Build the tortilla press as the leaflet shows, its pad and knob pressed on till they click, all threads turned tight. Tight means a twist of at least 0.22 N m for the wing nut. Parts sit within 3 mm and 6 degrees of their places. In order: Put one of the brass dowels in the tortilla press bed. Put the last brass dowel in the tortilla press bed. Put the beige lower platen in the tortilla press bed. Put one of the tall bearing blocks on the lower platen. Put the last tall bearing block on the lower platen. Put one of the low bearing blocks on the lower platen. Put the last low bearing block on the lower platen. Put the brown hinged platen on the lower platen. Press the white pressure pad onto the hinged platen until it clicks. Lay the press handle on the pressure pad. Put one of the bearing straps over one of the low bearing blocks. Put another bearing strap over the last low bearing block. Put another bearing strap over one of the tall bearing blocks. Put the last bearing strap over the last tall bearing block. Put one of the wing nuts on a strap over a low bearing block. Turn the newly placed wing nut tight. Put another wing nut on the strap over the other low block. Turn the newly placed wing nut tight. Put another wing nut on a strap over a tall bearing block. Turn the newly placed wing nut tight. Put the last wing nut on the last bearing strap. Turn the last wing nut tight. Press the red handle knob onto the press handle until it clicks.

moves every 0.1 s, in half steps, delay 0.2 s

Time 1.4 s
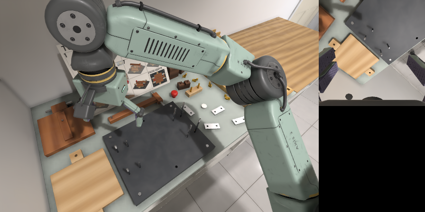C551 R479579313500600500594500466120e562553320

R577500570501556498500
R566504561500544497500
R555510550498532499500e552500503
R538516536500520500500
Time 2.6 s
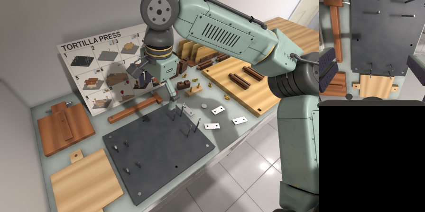C551 R502582335500600500563500422116e586553323

R560488566500498500471e536506500
R571496581500496500500e542510503
R579500590500494500463e540514504
R582500592500494500500e537516505
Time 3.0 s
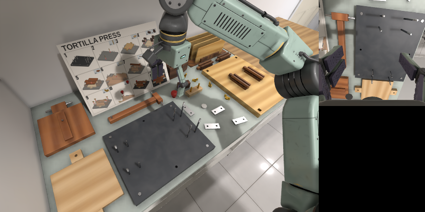C551 R514579348500600500564500423089e593555323

R582500592501494498460e530514504
R579502590501492498466e520512504
R580506592501492498462e516512503
R578520588501494498500e515518507
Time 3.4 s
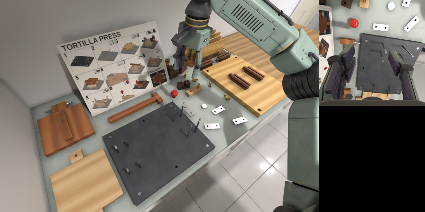C551 R534579371500600499569500427048e600558324

R576540584501494498500e518524509
R565568575500492500500e523536513
R552584563503492500500
R539594547503494500500
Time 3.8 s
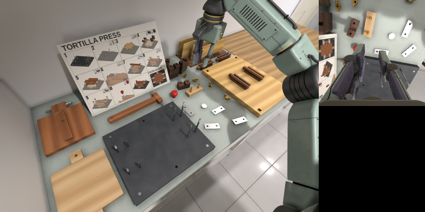C551 R548588387500600499572499431024e603564327

R529596534
R519586521500498500500e528542507
R510572510500498500500e523530503
R503552505501498498500
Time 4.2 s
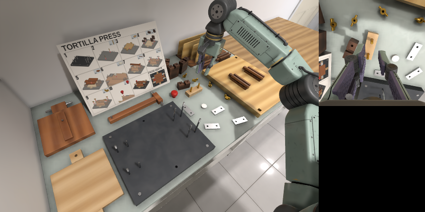C551 R555608395500600499574500433024e610575329

R500536503
R500518500
hold
hold
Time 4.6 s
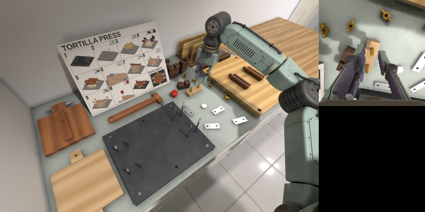C551 R555616395501600500575499434024e612578330

hold
R498510499
R498522499
R498532499
R500534500
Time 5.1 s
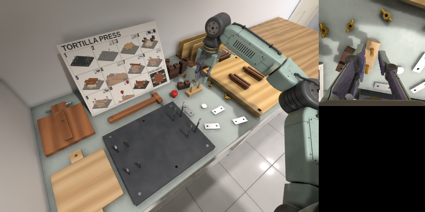C551 R555618395500600500575500434024e613580330

R501526498
R500516500500500503500
hold
R500502500
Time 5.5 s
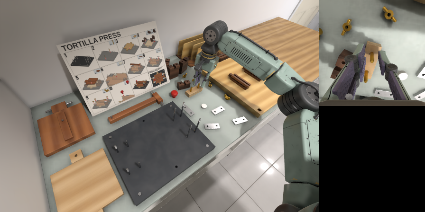C551 R555624395500600500575500434024e615583330

R500500500500500500476
hold
hold
hold
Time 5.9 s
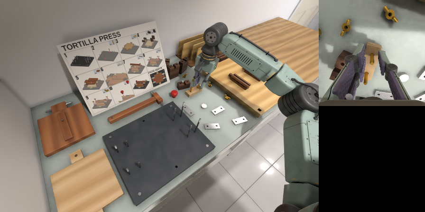C551 R555624395499600500575500434020e615584330

hold
hold
hold
hold
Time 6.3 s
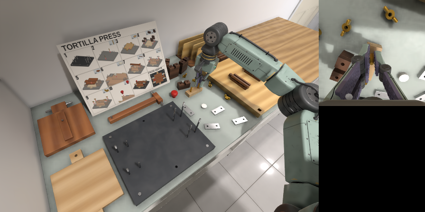C551 R555624395499600500575500434007e615584330

hold
hold
R500484500
R500464497
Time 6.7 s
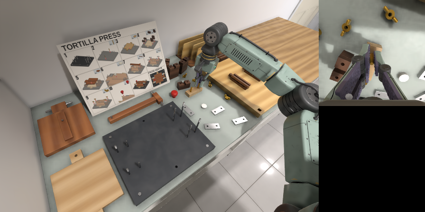C551 R555624395499600500575500434007e615583330

R498440493500498500500e488466496
R496426486e486454492
R488416467501496498500e492452488
R478414444500494500500e500456484
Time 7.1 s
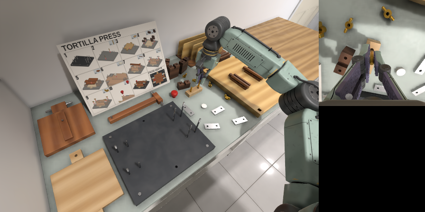C551 R555613394499600500575500434007e613577329

R473426422498494499500e509462482
R469446408498494499500e518472481
R463466399498492499500e519478482
R462482395497492500500e520486485
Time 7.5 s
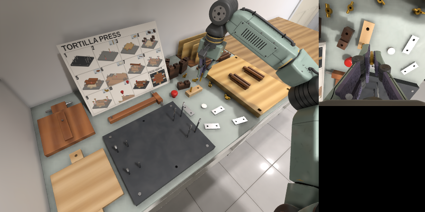C551 R550598381500600501578500437007e615569325

R460492391497492500500e517490488
R461498392497492500500e512492492
R460502391497492500500e505492494
R460502393497492500500e499490494
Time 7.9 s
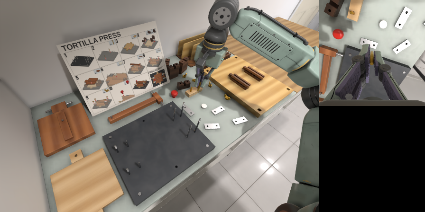C551 R542594357500600501582500442007e619565322

R460502393499492502500e493488497
R460500393499492502500e487484497
R459504392497492500500e480482499
R458510389497492500500e474480500
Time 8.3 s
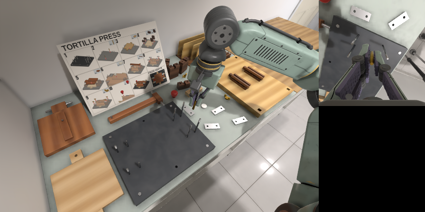C551 R533594334500600501585500447007e617562321

R460524393497494500500e471486505
R464538401497494500500e459518526
R468552415499494502500e458532533
R473562432499494502500e468522523
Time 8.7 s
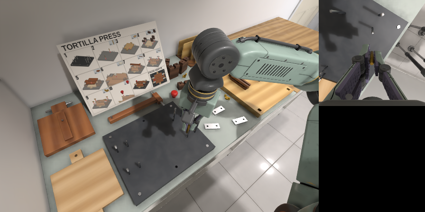C551 R525598311501600501588500452007e610560323

R482564455
R490560471
R494546488499498502500
R498530496499498502500
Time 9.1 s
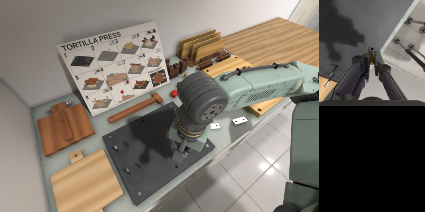C551 R520611298501600501589500455007e605564326

R500516497
hold
hold
hold
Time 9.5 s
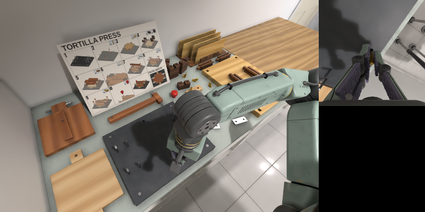C551 R520617297500600500590500456007e604566327

R498504499
R498510499
R498512499
R498508499
R500506500
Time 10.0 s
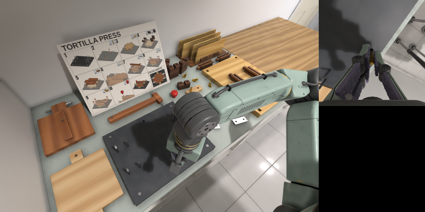C551 R520618296500600500590500456007e604567328

R500506500
R500508500
R500510500
R500512500
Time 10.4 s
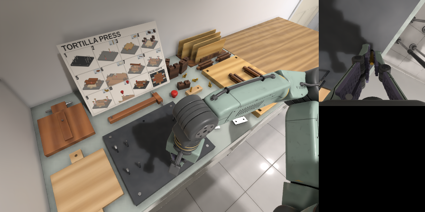C551 R520619296500600500590500456007e604567328

R500512500
R500514500
R500518500
R500520500
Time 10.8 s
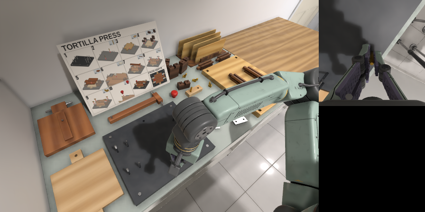C551 R520621296500600500590500455007e604568328

R500522500
R498524499
R498524499
R501524498
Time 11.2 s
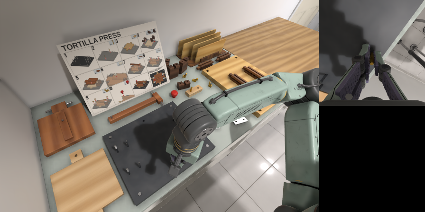C551 R520623296499600500590501455006e604569329

R501524498
hold
hold
hold
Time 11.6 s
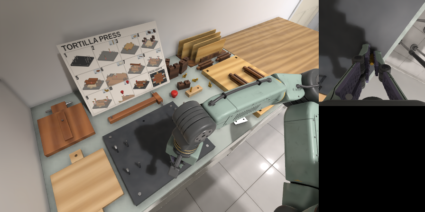C551 R520624296499600500589501455007e604569329

R500512500
R500504500
R500502500
R500500500500500500515
hold
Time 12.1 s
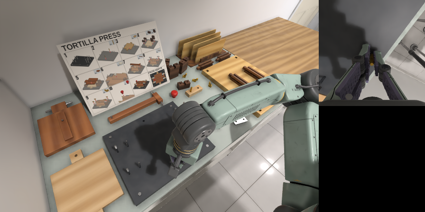C551 R520624296500600500590500455007e604569329

hold
hold
hold
hold
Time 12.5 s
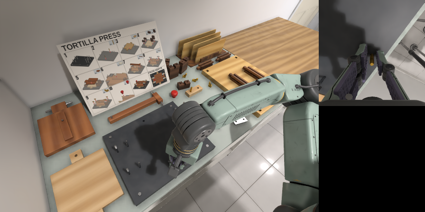C551 R520624296499600500589500455022e604569329

R500496500
R500484500
R500470500e499482492
R500460500
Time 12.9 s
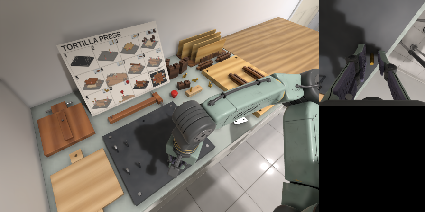C551 R520623296499600500590500455022e604569329

R500458500
R500476500
R500492500
hold
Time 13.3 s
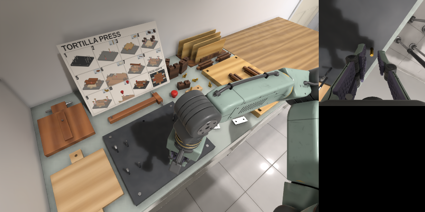C551 R520615296499600500589501455022e604565327

hold
R500484503
R502464510500504500500
R507446529500506500500
R515436551498508499500
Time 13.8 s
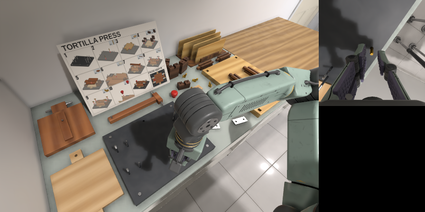C551 R520612297499600500589500455022e605564326

R523440577498512499500
R527454594501514498500
R530468609501516498500e530502491
R532482613501518498503e529506493
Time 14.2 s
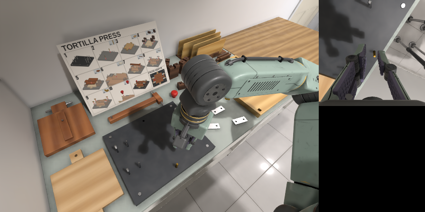C551 R523600310500600499586500448022e610563324

R532494613502518501503e522514498
R532500616503520500500e516514500
R532502613501520498500e506510502
R532502613501518498500e499508504
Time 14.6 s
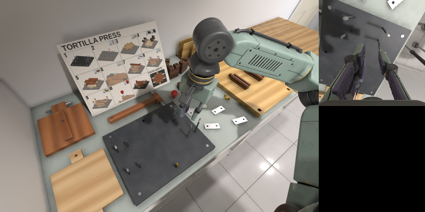C551 R530596334499600499578500438025e615566324

R532504616503518500500e495508506
R531508615503520500500e488508508
R531518612503518500500e483512512
R530530609503516500500e480516515
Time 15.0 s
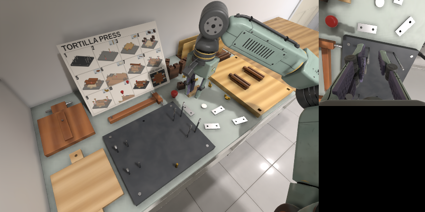C551 R537596359500600499568499427025e614568325

R526544595503514500500e482522516
R522554582503512500500e487528516
R515560558503508500500e494530513
R510558539503506500500e500528510
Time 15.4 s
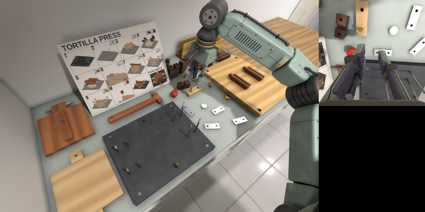C551 R543604381500600499559499419025e610573328

R503546518503504500500e506522505
R501534508
R499518502
R500506500500502500500
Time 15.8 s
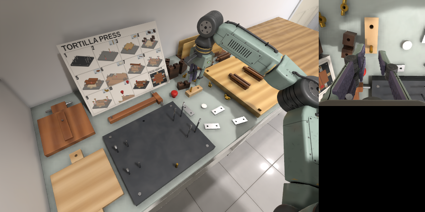C551 R545614388500600499556500417025e610578330

hold
hold
R498512499
R498524499
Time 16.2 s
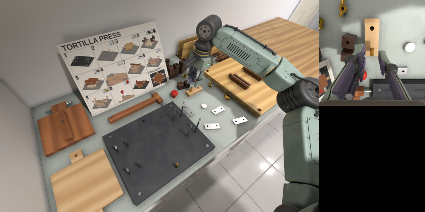C551 R545616388500600500555500416025e610578330

R498532499
R498534499
R500526500
R500516500
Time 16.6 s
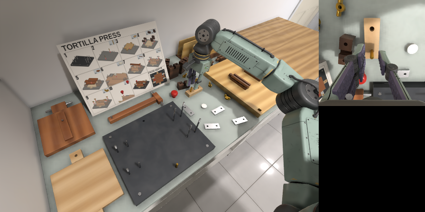C551 R545621388500600500555500416025e612582331

hold
R500502500
R500500500500498500475
hold
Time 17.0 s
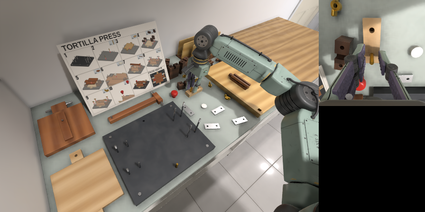C551 R545624388500600500555500416025e612583331

hold
hold
hold
hold
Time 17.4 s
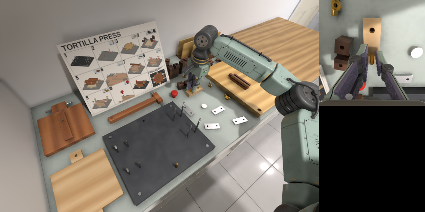C551 R545624388500600499556500417008e612583331

hold
hold
hold
hold
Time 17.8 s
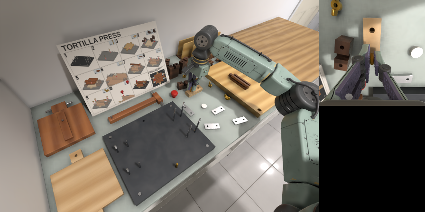C551 R545624388500600499556500417007e612583331

R500484500
R497468497e494476495
R484454487
R467448474
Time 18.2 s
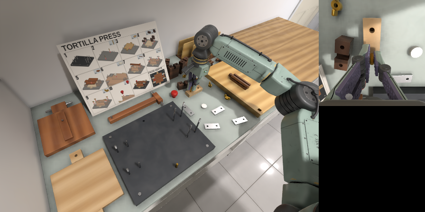C551 R545622388500600500556500417007e612581330

R444458455
R424476439e469480503
R412490431e462484505
R411496428e458490507
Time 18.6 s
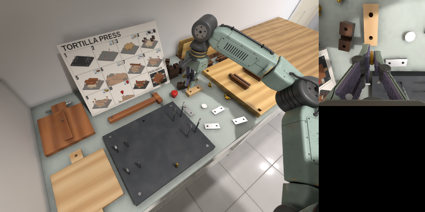C551 R536613380500600500556500417006e606575330

R413500430e455494508
R411500428500500500500e448492507
R411500428e442492505
R411500428e438494504
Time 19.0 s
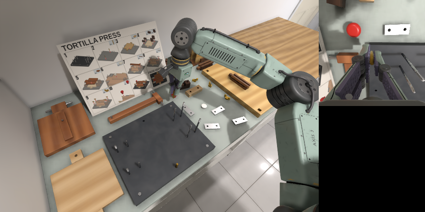C551 R517612365500600500556500417006e596573332

R419502435e440492501
R427502441
R442508454
R454516465
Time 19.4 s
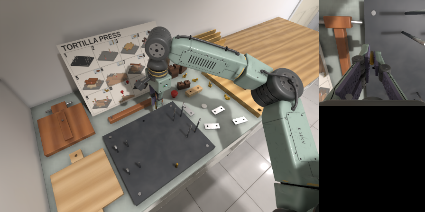C551 R498612350501600500556500417006e583571332

R471520479
R486520489
R497514495
hold
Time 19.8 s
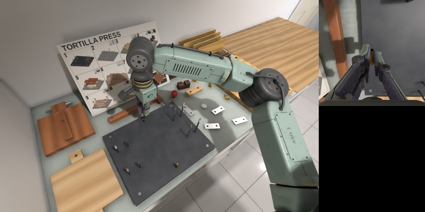C551 R490616343501600500556500417006e577573332

hold
hold
R499504502
R497508500
R498508499500502500500
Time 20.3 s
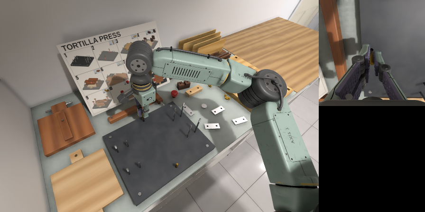C551 R489617343500600500556500417006e577574333

R498506499
R500506500
R500506500
R500508500
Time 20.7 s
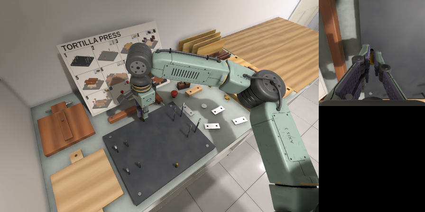C551 R489619342500600500555500416006e577575333

R500510500
R500512500
R500516500
R500520500
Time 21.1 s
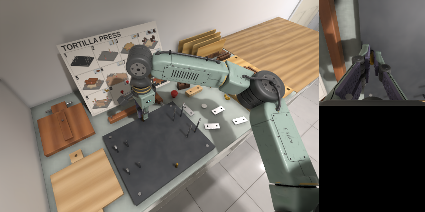C551 R489620342500600500555500416006e577575333

R500526500e502504501
R500530500
R500536500
R502538501
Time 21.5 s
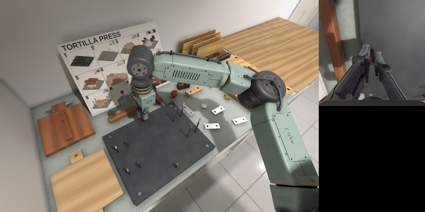C551 R489620342499600500555501416007e578575333

R500536500
R498534499
R498534499
hold
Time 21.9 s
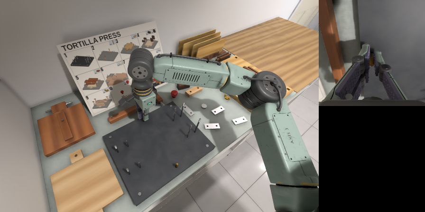C551 R490623343500600501555501416007e578576334

hold
hold
R497516497
R498510499500500500500
R498508499501500498500
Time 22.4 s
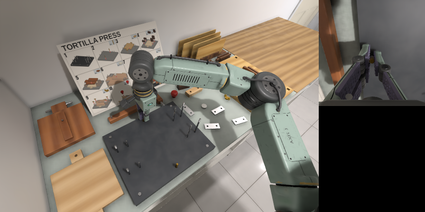C551 R490624343500600501555500416007e579577334

R498506499504500495500
R497504497506500489500
R497504497508500483500
R495504496511500480500
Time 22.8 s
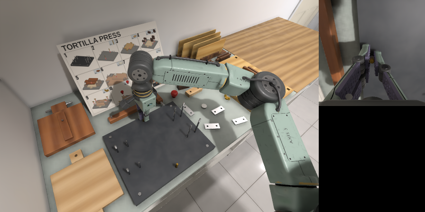C551 R490624343502600503555501416007e577576333

R495504496512500482500
R495502496511500483500
R495500496511500483500e462482487
R494502498511500483500
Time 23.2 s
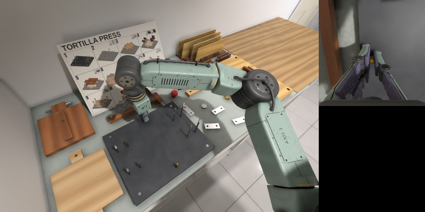C551 R489624342516598511555501416007e568572331

R495502496510500485500
R495504496507500488500
R497504497506500489500
R497504497503500493500
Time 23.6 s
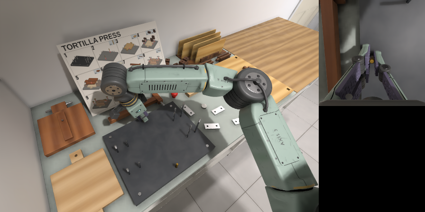C551 R488624342528594519554500416007e561570328

R498506499
R498506499500498500500
hold
hold
